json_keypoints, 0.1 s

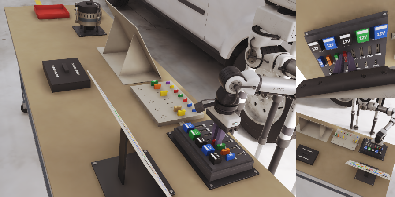R 623 273 47, -1 0 -100, 0 -100 0, 12. Base. Camera 1222 896 687, -40 -75 -52, -90 42 9
{"arm": {"points": [624.2, 273.1, 167.4, 623.5, 288.8, 47.4, 623.5, 257.2, 47.5]}, "base": [0.0, 0.0, 0.000]}

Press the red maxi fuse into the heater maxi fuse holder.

{"arm": {"points": [624.2, 273.0, 167.4, 623.5, 294.4, 47.4, 623.5, 251.5, 47.4]}}
